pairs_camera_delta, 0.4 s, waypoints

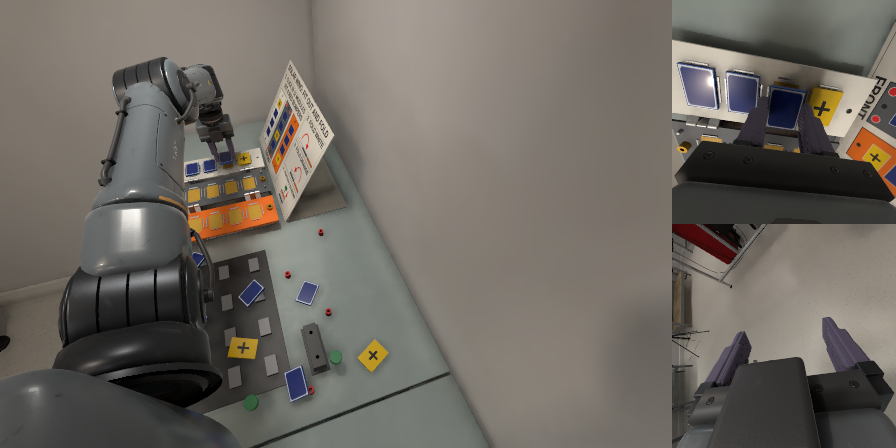R -465 712 92, -68 71 19, -13 -37 92, 94. L -352 -219 948, 0 63 78, 95 -24 19, 39. Base. Head 72 52. Camera 1463, 0 -62 -78

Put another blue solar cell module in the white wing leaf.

R: position x=+0 y=+0 z=+0 | L: position x=+0 y=+1 z=+4 rotation rx=+0.1 ry=-0.1 rz=+0.0 grip=-10 | base forward=+0 left=+0 turn_left=+0.0
